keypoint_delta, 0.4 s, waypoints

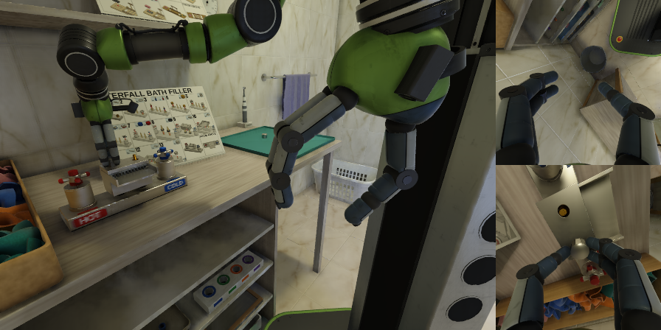R -339 184 542, 3 100 -4, 51 -5 -86, 22, tips 0 -20 145, 12 19 147, -12 19 147. L 67 112 196, -38 93 -1, 93 38 5, 60, tips 0 39 145, 12 -38 146, -12 -38 146. Base. Camera 314, -1 36 93, 100 2 0

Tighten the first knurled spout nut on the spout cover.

R501500500511498485487500516t500525487i500479491m500479491 L500500500504502500496498500t500500500i500499500m500499500 B500500500
